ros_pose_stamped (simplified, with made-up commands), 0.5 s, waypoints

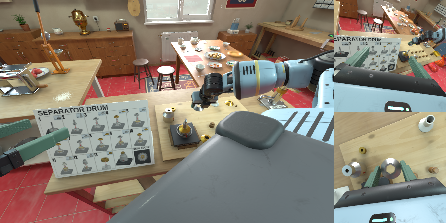R 431 -505 131, 38 -25 -89, -55 -83 0, 55. L 415 55 376, 49 -79 -38, -82 -57 12, 110. Base. Head -38 44. Camera 126 -51 585, 57 -44 -69, -62 -79 0
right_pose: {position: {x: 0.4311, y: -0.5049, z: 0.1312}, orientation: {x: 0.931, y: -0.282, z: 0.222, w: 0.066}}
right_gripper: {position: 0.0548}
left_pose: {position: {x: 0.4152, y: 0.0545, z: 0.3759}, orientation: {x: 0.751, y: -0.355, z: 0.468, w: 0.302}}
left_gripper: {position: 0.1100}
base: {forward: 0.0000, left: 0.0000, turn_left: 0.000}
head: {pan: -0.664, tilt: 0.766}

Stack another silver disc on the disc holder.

right_pose: {position: {x: 0.3934, y: -0.3707, z: 0.1674}, orientation: {x: 0.968, y: -0.105, z: 0.225, w: 0.024}}
right_gripper: {position: 0.0450}
left_pose: {position: {x: 0.4152, y: 0.0546, z: 0.3762}, orientation: {x: 0.751, y: -0.355, z: 0.468, w: 0.302}}
